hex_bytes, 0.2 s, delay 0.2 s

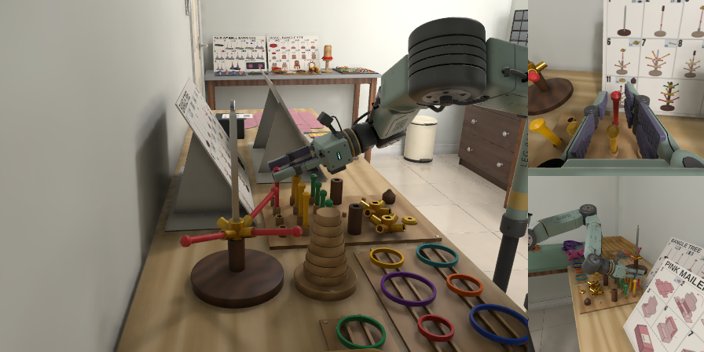R 34 299 859, -92 34 -17, -18 0 98, 27. Base. Camera 399, 0 34 94, 100 0 0

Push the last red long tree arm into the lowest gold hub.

8007FA8018007F67F8FEE800800800
